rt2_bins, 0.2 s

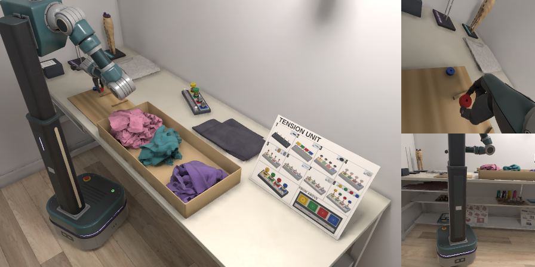R 293 -6 869, -1 0 -100, 94 35 -1, 15, tips 15 26 124, 15 67 125, 7 45 63, -10 42 56, -22 42 51. Base. Camera -909 -1329 1827, 70 39 -60, 49 -87 0

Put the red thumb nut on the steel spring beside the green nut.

0 142 96 137 128 128 118 255 128 128 128 128 128 128 128 128 128 128 128 128 128 128 128 128 128 128
